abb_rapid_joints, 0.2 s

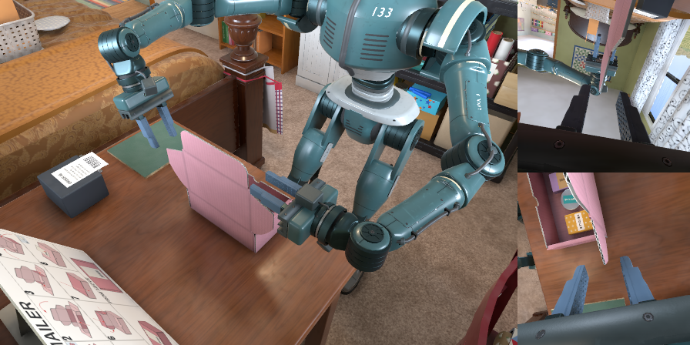R joints 95 23 -91 47 112 -89 -68, 613 -165 203, -6 33 -94, 100 4 -5, 41. L joints 65 33 -58 52 153 -75 91, 602 129 241, 4 -100 0, 100 4 -3, 33. Torso joints 380. Base. Camera 969 447 724, -54 -49 -68, -67 74 0
T_ROB_R: MoveAbsJ [94.8,23.4,-90.9,46.5,111.7,-89.0,-68.1], vmax, fine, tool0;
T_ROB_R: g_MoveTo 40.9;
T_ROB_L: MoveAbsJ [64.9,33.4,-58.3,51.9,153.4,-75.2,91.5], vmax, fine, tool0;
T_ROB_L: g_MoveTo 33.1;
Set_torso [379.6];
Set_base [0.0,0.0,0.0];

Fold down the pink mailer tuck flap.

T_ROB_R: MoveAbsJ [94.8,23.5,-90.9,46.7,111.6,-89.0,-68.1], vmax, fine, tool0;
T_ROB_R: g_MoveTo 37.9;
T_ROB_L: MoveAbsJ [64.9,33.4,-58.4,51.9,153.4,-75.2,91.4], vmax, fine, tool0;
Set_base [0.1,-0.1,0.0];
